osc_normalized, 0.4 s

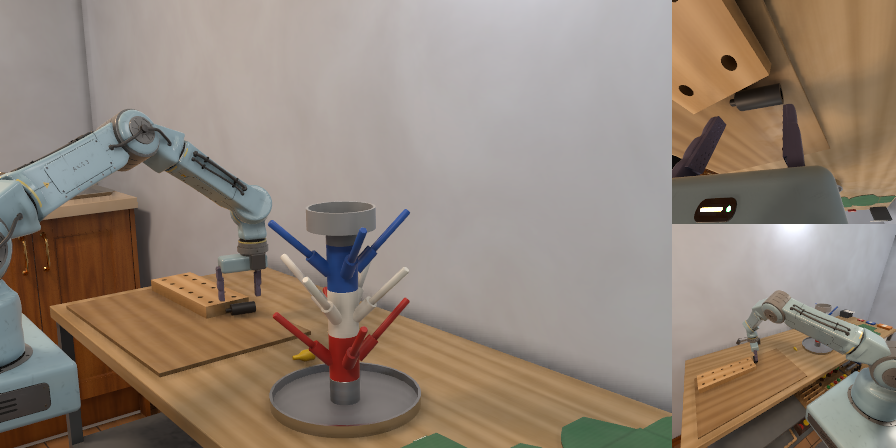R 676 216 61, 0 0 -100, 97 -24 0, 72. Base. Camera -105 -1153 521, 58 79 -20, 80 -60 -3

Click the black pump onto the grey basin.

[0.002, 0.002, -0.143, 0.000, 0.000, 0.000, -0.99, 0.000, 0.000, 0.000]
